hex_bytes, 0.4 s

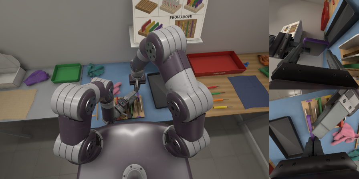R 15 674 400, 0 100 1, -99 0 -12, 8. L 0 698 359, 69 0 73, 0 100 1, 83. Base. Head -3 60. Camera 1665, 0 87 50, 100 0 0

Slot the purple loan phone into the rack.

803806809800800800FED6AF7E36B97EA8548891D3800800800800800
